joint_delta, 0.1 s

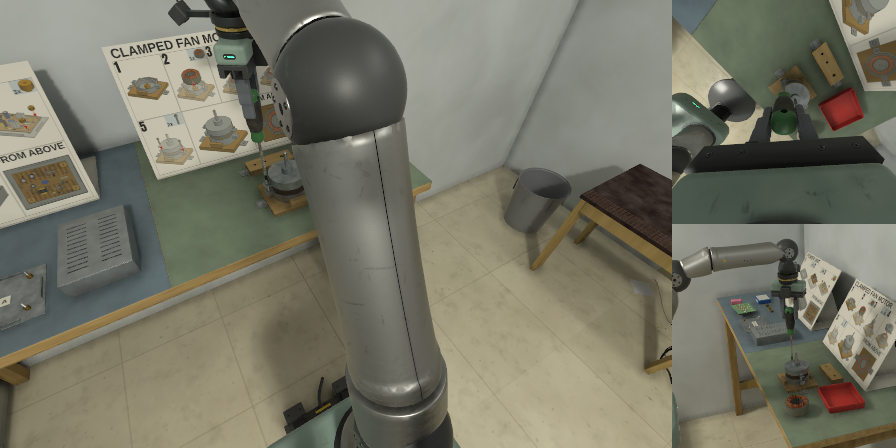R joints 2 21 -1 68 1 90 119, 572 -28 240, 0 0 -100, 84 -54 0, 32. Torso joints 330. Base. Camera 2 112 540, 59 -33 -74, -48 -88 0

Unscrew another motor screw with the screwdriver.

R507499511512497489433492 B500500500
